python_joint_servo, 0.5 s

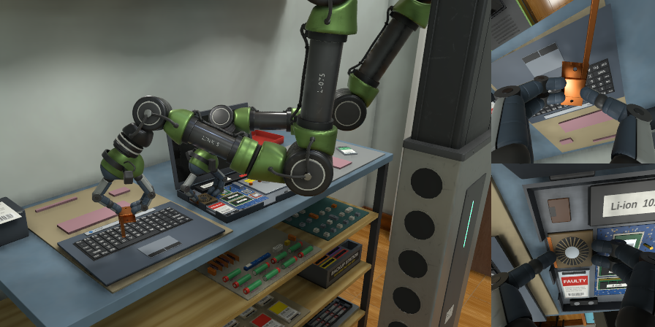R joints -37 20 68 33 -64 123, 492 155 860, 0 0 -100, -8 -100 0, 47, tips 0 -31 129, 12 32 131, -12 32 131. L joints 33 -4 116 -17 -76 -155, 403 472 963, 0 0 -100, 50 86 0, 19, tips 0 18 129, 12 -18 131, -12 -18 130. Torso joints 727. Base. Camera -411 984 1441, 62 -70 -36, -74 -67 2
right.servo_j([-0.643, 0.352, 1.194, 0.570, -1.109, 2.147])
right.gripper.move(0.047)
right.move_thumb(0.000, -0.031, 0.129)
right.move_index(0.012, 0.032, 0.131)
right.move_middle(-0.012, 0.032, 0.131)
left.servo_j([0.583, -0.072, 2.032, -0.300, -1.321, -2.702])
left.gripper.move(0.019)
left.move_thumb(0.000, 0.018, 0.129)
left.move_index(0.012, -0.018, 0.131)
left.move_middle(-0.012, -0.018, 0.130)
torso.move(0.727)
base.move(0.000, 0.000, 0.000)

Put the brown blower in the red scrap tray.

right.servo_j([-0.644, 0.348, 1.220, 0.563, -1.128, 2.162])
right.gripper.move(0.032)
right.move_thumb(0.000, -0.022, 0.126)
right.move_index(0.012, 0.024, 0.129)
right.move_middle(-0.012, 0.024, 0.129)
left.servo_j([0.583, -0.073, 2.034, -0.300, -1.322, -2.702])
left.gripper.move(0.004)
left.move_thumb(0.000, 0.011, 0.126)
left.move_index(0.012, -0.012, 0.129)
left.move_middle(-0.012, -0.012, 0.128)
